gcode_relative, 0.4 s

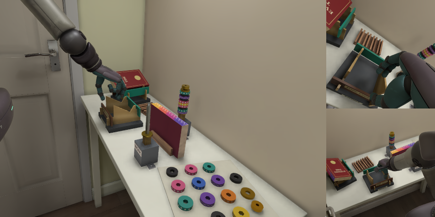R 451 183 123, 2 7 -100, 100 9 2, 42, tips 15 18 124, 23 75 125, 6 76 125, -10 40 65, -21 39 59. Camera 325 -567 414, 39 83 -40, 92 -39 8

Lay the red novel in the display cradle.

G91 G1 X48.6 Y-74.7 Z26.3 A-16.3 B-0.7 C-0.9 S43.7
M100 (ring) 0.1 1.3 1.9
